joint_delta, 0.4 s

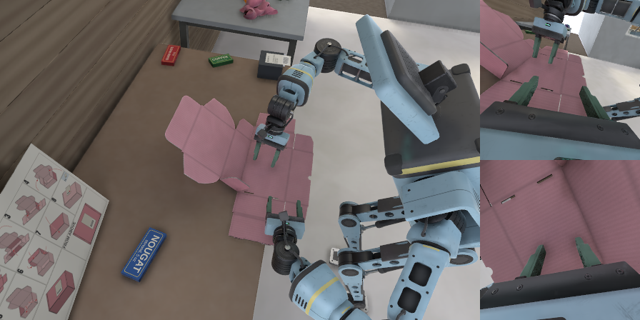R joints 128 24 -100 96 -87 60 -6, 542 -14 811, 10 34 -94, 97 -23 2, 59. L joints 77 70 -62 113 -27 42 -93, 453 172 842, 10 -98 -19, -99 -10 -4, 81. Torso joints 301. Base. Camera 525 801 1762, 8 -64 -77, -98 -20 6

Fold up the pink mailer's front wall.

R487437496362561593282499 L333589532671605387334529 B500500500
